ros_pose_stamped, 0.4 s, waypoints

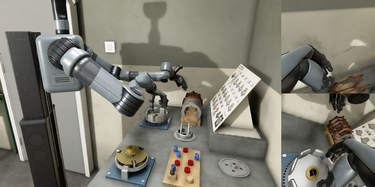R 533 35 108, 1 2 -100, 95 30 2, 63, tips 17 7 124, 27 87 125, 6 87 125, -13 40 66. L 790 201 167, 49 -28 -82, -51 -86 -1, 12, tips 16 -33 123, 25 -61 124, 6 -61 125, -13 -40 67. Base. Camera 193 -963 524, 22 93 -30, 97 -23 -1
right_pose: {position: {x: 0.5325, y: 0.0349, z: 0.1083}, orientation: {x: 0.592, y: 0.806, z: 0.010, w: 0.000}}
right_gripper: {position: 0.0633}
right_thumb: {thumb_x: 0.0167, thumb_y: 0.0069, thumb_z: 0.1237}
right_index: {index_x: 0.0272, index_y: 0.0868, index_z: 0.1249}
right_middle: {middle_x: 0.0056, middle_y: 0.0867, middle_z: 0.1248}
right_ring: {ring_x: -0.0131, ring_y: 0.0404, ring_z: 0.0663}
left_pose: {position: {x: 0.7903, y: 0.2007, z: 0.1667}, orientation: {x: 0.921, y: -0.251, z: 0.286, w: 0.075}}
left_gripper: {position: 0.0117}
left_thumb: {thumb_x: 0.0165, thumb_y: -0.0326, thumb_z: 0.1235}
left_index: {index_x: 0.0248, index_y: -0.0608, index_z: 0.1243}
left_middle: {middle_x: 0.0056, middle_y: -0.0609, middle_z: 0.1245}
left_ring: {ring_x: -0.0131, ring_y: -0.0404, ring_z: 0.0668}
base: {forward: 0.0000, left: 0.0000, turn_left: 0.000}

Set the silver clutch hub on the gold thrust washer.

right_pose: {position: {x: 0.5817, y: -0.0666, z: 0.1280}, orientation: {x: 0.411, y: 0.911, z: 0.025, w: 0.004}}
right_gripper: {position: 0.0923}
right_thumb: {thumb_x: 0.0167, thumb_y: -0.0088, thumb_z: 0.1238}
right_index: {index_x: 0.0282, index_y: 0.1009, index_z: 0.1251}
right_middle: {middle_x: 0.0056, middle_y: 0.1018, middle_z: 0.1248}
right_ring: {ring_x: -0.0133, ring_y: 0.0400, ring_z: 0.0660}
left_pose: {position: {x: 0.7904, y: 0.2001, z: 0.1672}, orientation: {x: 0.921, y: -0.252, z: 0.286, w: 0.075}}
left_gripper: {position: 0.0121}
left_thumb: {thumb_x: 0.0163, thumb_y: -0.0324, thumb_z: 0.1234}
left_index: {index_x: 0.0246, index_y: -0.0610, index_z: 0.1239}
left_middle: {middle_x: 0.0056, middle_y: -0.0607, middle_z: 0.1242}
left_ring: {ring_x: -0.0131, ring_y: -0.0404, ring_z: 0.0669}
